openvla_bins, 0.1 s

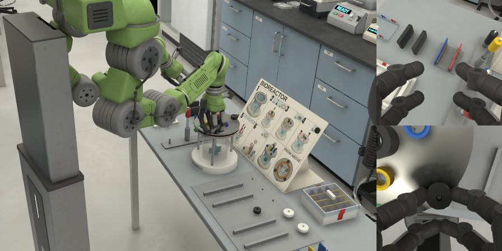R 83 15 1707, -5 87 49, 58 42 -70, 20, tips 19 -18 147, 18 18 146, -18 7 142, -18 -5 142. L -24 -179 1927, 40 42 81, 76 34 -55, 32, tips 18 24 147, 18 -24 147, -18 -25 147, -18 24 147. Base. Camera 1033, 3 -87 -49

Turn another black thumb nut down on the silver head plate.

128 128 128 128 128 128 43 128 115 133 128 144 134 128 134 131 128 122 131 128 128 128 128 128 128 65 128 128 128 128 128 128 128 128 128 128 128 128 128 128 128
